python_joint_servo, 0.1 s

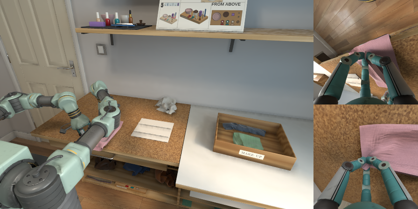R joints 89 4 -80 51 -143 107 42, 685 -42 49, 26 -3 -97, -84 49 -24, 0, tips 0 -6 149, 6 3 148, -8 7 149. L joints 90 19 -86 104 -113 89 148, 458 -44 50, 1 -34 -94, 0 94 -34, 0, tips 0 7 148, 7 -5 148, -6 -5 149. Torso joints 223. Base. Camera -164 -583 666, 85 22 -47, 26 -97 1
right.servo_j([1.561, 0.074, -1.399, 0.892, -2.492, 1.865, 0.726])
right.gripper.move(0.000)
right.move_thumb(0.000, -0.006, 0.149)
right.move_index(0.006, 0.003, 0.148)
right.move_middle(-0.008, 0.007, 0.149)
left.servo_j([1.579, 0.338, -1.494, 1.813, -1.976, 1.545, 2.591])
left.gripper.move(0.000)
left.move_thumb(0.000, 0.007, 0.148)
left.move_index(0.007, -0.005, 0.148)
left.move_middle(-0.006, -0.005, 0.149)
torso.move(0.223)
base.move(0.000, 0.000, 0.000)

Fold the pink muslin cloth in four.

right.servo_j([1.563, 0.075, -1.403, 0.891, -2.486, 1.861, 0.727])
right.gripper.move(0.008)
right.move_thumb(0.000, 0.010, 0.140)
right.move_index(-0.011, -0.007, 0.137)
right.move_middle(0.011, -0.006, 0.137)
left.servo_j([1.580, 0.338, -1.494, 1.813, -1.976, 1.546, 2.592])
left.gripper.move(0.007)
left.move_thumb(0.000, -0.008, 0.140)
left.move_index(-0.010, 0.006, 0.137)
left.move_middle(0.012, 0.007, 0.136)
base.move(0.000, 0.000, 0.001)
